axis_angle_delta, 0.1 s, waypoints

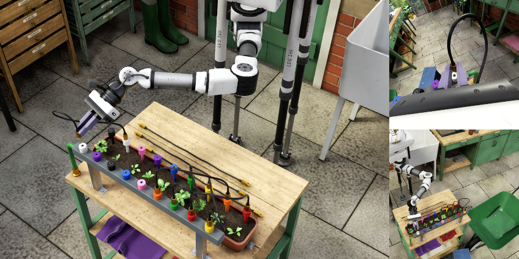R 934 -284 1096, 79 -37 -48, -42 -91 0, 13. Base. Camera 1743 504 2199, -63 -30 -72, -43 90 -1

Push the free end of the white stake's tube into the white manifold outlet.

position: 0.0 0.7 -1.0; rotation: 0.31 0.68 -0.66 0.7; gripper: 0.0
base: 0.0 0.1 0.0
